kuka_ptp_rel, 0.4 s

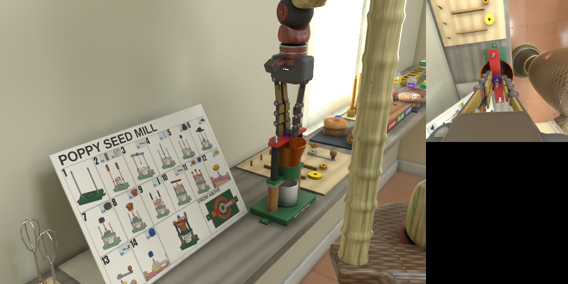R joints -36 -9 31 108 -1 50 77, 379 254 228, 0 -1 -100, -64 -77 1, 23. Torso joints 249. Base. Camera -595 388 564, 93 5 -36, 6 -100 -1

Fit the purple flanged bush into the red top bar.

PTP_REL {A1 -0.07, A2 -0.11, A3 -0.07, A4 0.01, A5 -0.01, A6 0.12, A7 0.08}
GRIP(33.6)
